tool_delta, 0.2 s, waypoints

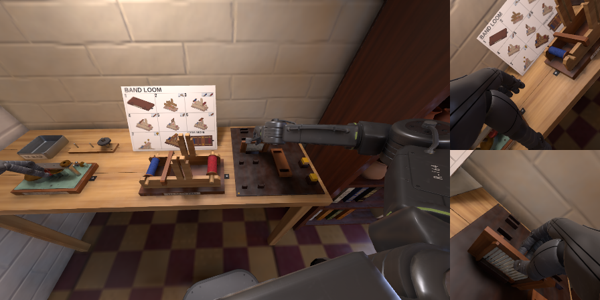R 141 456 492, 0 98 19, -3 -19 98, 4, tips 13 33 104, 18 49 103, 4 49 101, -8 34 56, -17 33 50. L -454 304 164, 0 100 0, -18 0 -98, 81, tips 13 10 103, 18 -89 104, 3 -90 105, -11 -90 102, -24 -88 86. Base. Head -14 46. Camera 541, 0 72 70, 100 0 0

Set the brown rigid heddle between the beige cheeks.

R501504487500500500496t501510497i500495498m500496498r501500500l500500501 L499500500501500500500 B500500500
